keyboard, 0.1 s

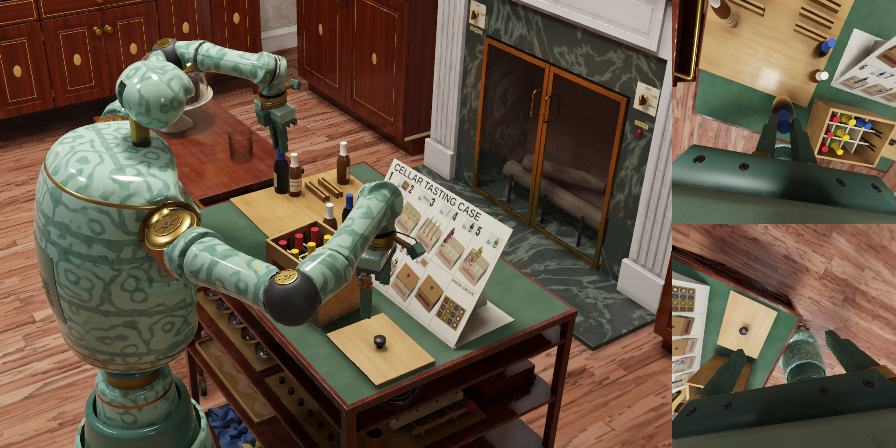R 78 1032 1452, 0 100 0, -34 0 -94, 110. L -138 993 2034, 9 99 8, 63 1 -78, 18. Base. Camera 2072, 0 51 86, 100 0 0

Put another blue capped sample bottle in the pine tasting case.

L> d9 r1 s21 x18
